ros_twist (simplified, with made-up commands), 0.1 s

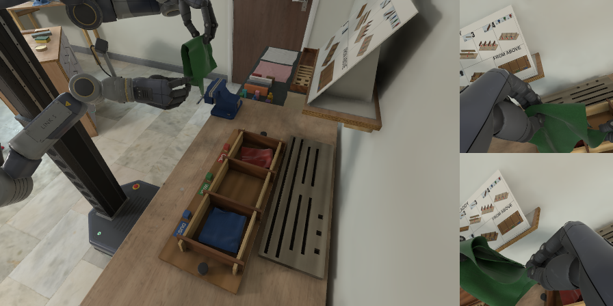R 540 51 394, 33 92 -22, 94 -32 7, 0, tips 13 43 124, 20 51 126, 3 49 126, -12 47 121, -28 49 109. L 553 145 473, 29 -26 -92, -96 -13 -26, 0, tips 15 -44 122, 20 -59 125, 4 -58 125, -13 -54 122, -28 -56 109. Base. Camera 851 -439 720, -23 64 -74, 94 35 1

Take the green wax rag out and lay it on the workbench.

right_twist: {linear: {x: 0.002, y: -0.018, z: 0.018}, angular: {x: -0.38, y: 0.09, z: 0.07}}
right_gripper: {position: 0.000}
right_thumb: {thumb_x: 0.000, thumb_y: 0.000, thumb_z: 0.000}
right_index: {index_x: 0.000, index_y: 0.000, index_z: 0.000}
right_middle: {middle_x: 0.000, middle_y: 0.000, middle_z: 0.000}
right_ring: {ring_x: 0.000, ring_y: 0.000, ring_z: 0.000}
right_little: {little_x: 0.000, little_y: 0.000, little_z: 0.000}
left_twist: {linear: {x: -0.001, y: 0.010, z: -0.016}, angular: {x: -0.24, y: -0.02, z: -0.11}}
left_gripper: {position: 0.000}
left_thumb: {thumb_x: 0.000, thumb_y: 0.000, thumb_z: 0.000}
left_index: {index_x: 0.000, index_y: 0.000, index_z: 0.000}
left_middle: {middle_x: 0.000, middle_y: 0.000, middle_z: 0.000}
left_ring: {ring_x: 0.000, ring_y: 0.000, ring_z: 0.000}
left_little: {little_x: 0.000, little_y: 0.000, little_z: 0.000}
cmd_vel: {linear: {x: 0.000, y: 0.000}, angular: {z: 0.00}}
